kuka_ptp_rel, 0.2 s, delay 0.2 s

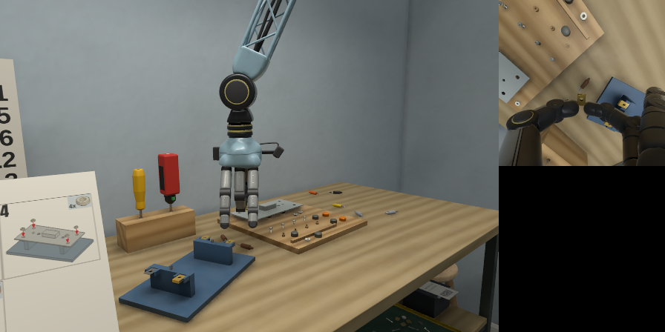R joints 34 69 20 95 -50 25 -93, 685 -216 101, 0 -1 -100, -40 92 -1, 7, tips 0 -17 158, 30 114 166, 0 13 160, -30 106 170. Torso joints 801. Camera 296 537 349, 43 -89 -17, -90 -43 -2

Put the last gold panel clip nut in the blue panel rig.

PTP_REL {A1 -3.24, A2 0.37, A3 1.71, A4 0.64, A5 -3.43, A6 0.51, A7 -5.14}
GRIP(0.0)
